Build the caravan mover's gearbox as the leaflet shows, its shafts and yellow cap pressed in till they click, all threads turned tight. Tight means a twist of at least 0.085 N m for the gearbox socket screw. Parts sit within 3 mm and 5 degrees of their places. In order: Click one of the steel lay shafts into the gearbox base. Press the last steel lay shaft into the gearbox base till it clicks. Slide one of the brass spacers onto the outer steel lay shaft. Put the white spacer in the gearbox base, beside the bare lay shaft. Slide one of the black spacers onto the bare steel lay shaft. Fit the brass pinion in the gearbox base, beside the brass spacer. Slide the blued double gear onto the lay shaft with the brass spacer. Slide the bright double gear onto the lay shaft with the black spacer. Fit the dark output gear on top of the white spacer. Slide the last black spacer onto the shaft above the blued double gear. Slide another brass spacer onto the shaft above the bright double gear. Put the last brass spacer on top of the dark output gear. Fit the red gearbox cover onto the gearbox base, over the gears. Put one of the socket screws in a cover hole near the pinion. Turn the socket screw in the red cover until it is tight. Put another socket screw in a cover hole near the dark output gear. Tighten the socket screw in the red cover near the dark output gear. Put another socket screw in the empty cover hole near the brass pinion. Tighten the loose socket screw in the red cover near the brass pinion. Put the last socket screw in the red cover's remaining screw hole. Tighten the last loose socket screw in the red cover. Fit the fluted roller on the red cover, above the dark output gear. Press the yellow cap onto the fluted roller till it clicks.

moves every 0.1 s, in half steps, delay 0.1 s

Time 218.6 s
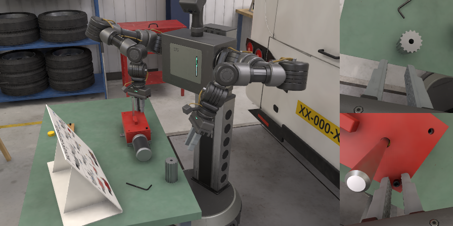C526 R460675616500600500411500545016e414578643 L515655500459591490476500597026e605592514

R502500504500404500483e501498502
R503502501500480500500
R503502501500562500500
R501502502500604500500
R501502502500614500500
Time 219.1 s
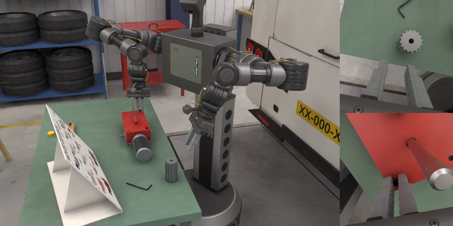C526 R460675617500600500400500508008e414578643 L515656500459591490476500597026e605592514

R501502502500614500500e501498502
R501502502500614500500
R501502502501612502500
R501502502500598500510
R501502502500522500509
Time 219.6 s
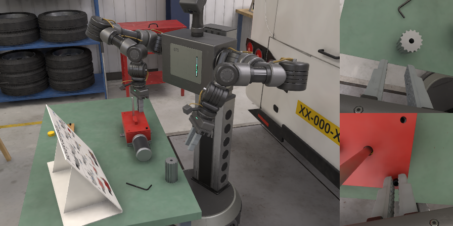C526 R461675617500600500456500590008e414577643 L515656500459591490476500597026e605592514

R501502502500438500500
R501502502500396500500e500500500
R501500502500386500500
R503500501498386501500
R503500501498386501500
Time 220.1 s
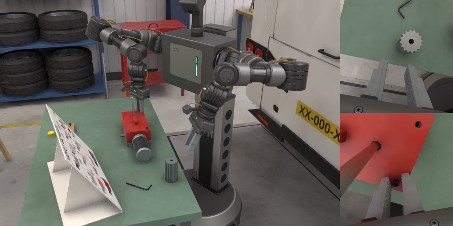C526 R460676617500600500422500563017e414577643 L514656500459591490476500597026e605592514

R501502502500388500500
R501502502500402500483e499500503
R503500501500480500500
R503500501500562500500
R501500502500606500500
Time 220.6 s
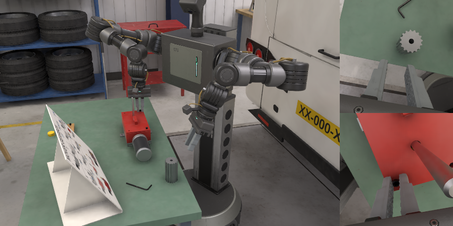C526 R461676617500600500400500491009e414578643 L515656500459591490476500597026e605592514

R501500502500614500500
R501500502500614500500e501498502
R501500502501614502500
R501500502501614502500
R501500502500598500510
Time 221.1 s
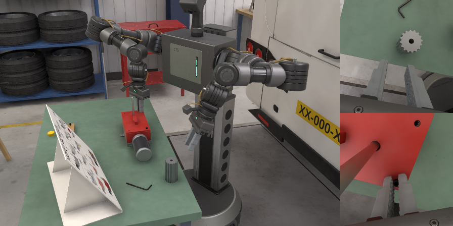C526 R460676617500600500439500579008e414577643 L515656500459591490476500597026e605592514

R501500502500522500508
R503500501500438500500e500500500
R503502501500394500500
R503502501498386501500
R502502504498386501500
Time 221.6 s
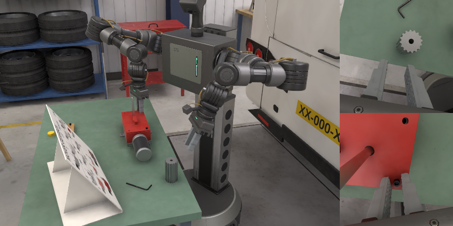C526 R460675616500600500437500577016e414578643 L515656500459591490476500597026e605592514

R502500504500386500500e498502501
R501500502500386500500
R503500501500402500483
R503502501500480500500
R501502502500562500500e501498502
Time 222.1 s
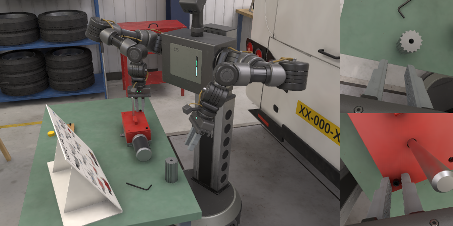C526 R461675617500600500401500488016e413578643 L515656500459591490476500597026e605592514

R501502502500606500500
R501502502500614500500
R501502502500614500500
R501502502500614500500e500502500
R501502502500612500500
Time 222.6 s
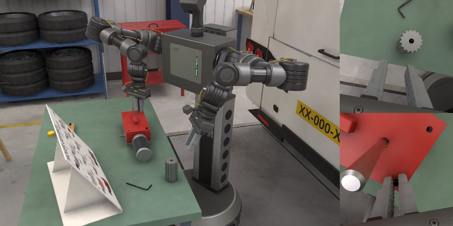C526 R460675617500600500424500565008e413578643 L515656500459591490476500597026e605592514

R501502502501596502510
R501502502501520502508
R501502502500438500500
R503500501500394500500e499500503
R503500501500388500500
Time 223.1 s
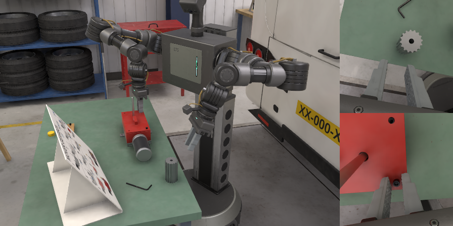C526 R460676617500600500454500589016e413578643 L515656500459591490476500597026e605592514

R503500501500386500500
R501500502500388500500e496504502
R501502502500386500500
R502502504500394500500
R503502503500432500500
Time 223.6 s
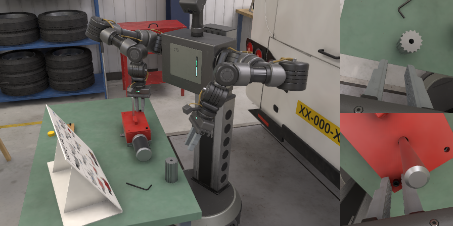C526 R460675616500600500400500506016e414578643 L515656500459591490476500597026e605592514

R503500501498474501500
hold
hold
R501502502499548498483e498496505
R501502502499594498500
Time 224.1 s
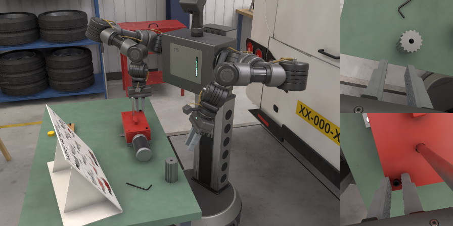C526 R461675616499600500403499475016e414578643 L515656500459591490476500597026e605592514

R501500502500612500500
R503500503500614500500
R501500502500614500500
R501500502500614500500e498502501
R501500502500614500500
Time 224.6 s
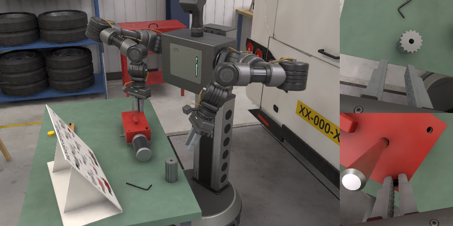C526 R460676616500600499423500564008e414578643 L514656500459591490476500597026e605592514

R503500501500598500510
R503500501500522500509e499500503
R503500501500436500500
R502500504500394500500
R501502502500386500500e496504502
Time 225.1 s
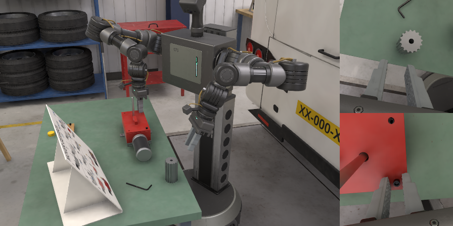C526 R460676616500600500454500589017e414578643 L515656500459591490476500597026e605592514

R501502502500386500500
R503500501500386500500
R503500503500386500500
R501502502500400500482e498504501
R501502502500480500500
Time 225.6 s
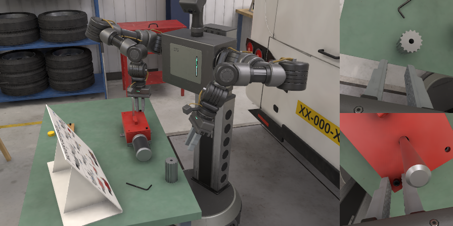C526 R461675617500600500400500505017e414578643 L515656500459591490476500597026e605592514

R501500502498562501500
R501500502498606501500
R501500502500614500500e501500502
R501502502500614500500
R501502502500614500500
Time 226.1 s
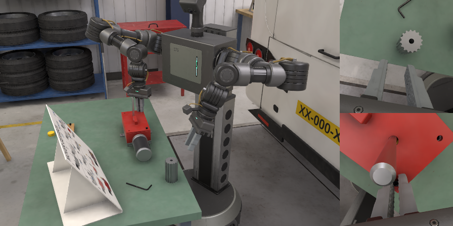C526 R460676616500600500412500547008e414578643 L515656500459591490476500597026e605592514

R501502502500612500500e500500500
R501502502500598500510
R503500501500522500509
R503500501500442500500
R501502502500426500500
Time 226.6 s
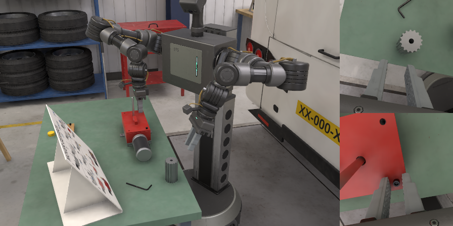C526 R460676616500600500470500595018e414577643 L515656500459591490476500597026e605592514

R501502502500446500500
R501500502500458500500
R503500503500462500500
R503502503500464500500e500500500
R501502502500458500500
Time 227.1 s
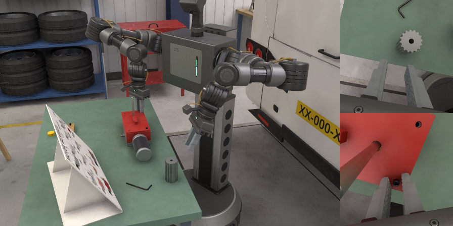C526 R460675617500600500427500568017e413578643 L515656500459591490476500597026e605592514

R501500502498432501500
R501500502498404501500
R501502502500390500500e500504500
R503502501500402500482
R503500501500478500500
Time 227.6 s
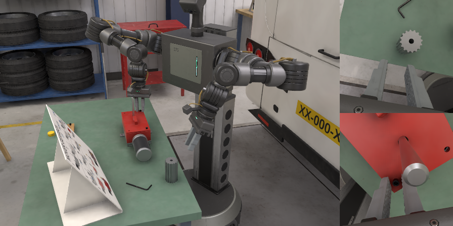C526 R460676617500600500400500505017e414578643 L515656500459591490476500597026e605592514

R501500502500564500500
R501502502500606500500e499500503
R501502502500614500500
R501502502500614500500
R501502502500612500500
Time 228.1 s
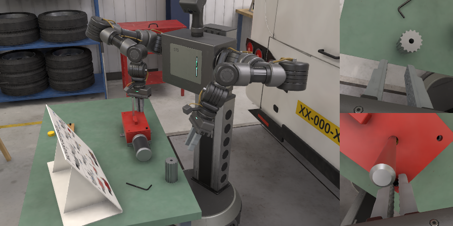C526 R460676616500600500412500548009e414578643 L515656500459591490476500597026e605592514

R501502502500612500500e500500500
R501502502500600500510
R503502501500522500508
R503500501500436500500
R501500502500394500500
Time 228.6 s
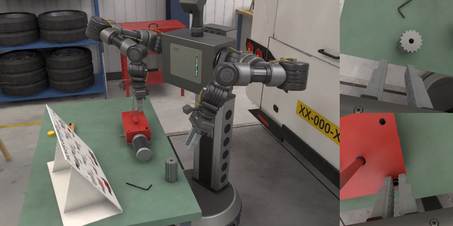C526 R460676617500600500471500596011e414578643 L515656500459591490476500597026e605592514

R501502502500386500500e498502501
R503502503500386500500
R503500501498388501500
R501500502498386501500
R501500502500400500483e499502503
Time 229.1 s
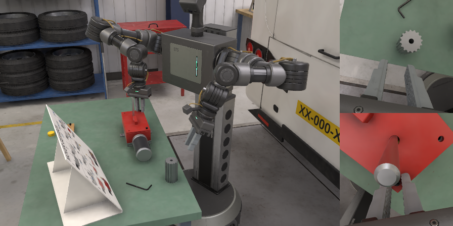C526 R461675616500600500403500526017e414578643 L515656500459591490476500597026e605592514

R502502504500480500500
R503502501500564500500
R503500501500606500500
R501500502500612500500e500502500
R501500502500612500500
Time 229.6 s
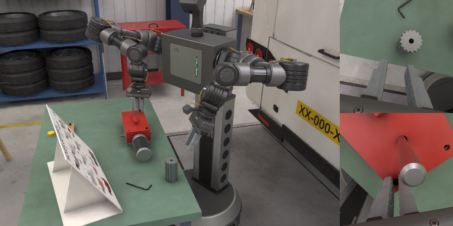C526 R461676617500600500404500529008e413578643 L515656500459591490476500597026e605592514

R501500502500614500500
R501500502500612500500e501500502
R501500502500602500510
R501500502501552502508
R501500502501496502500
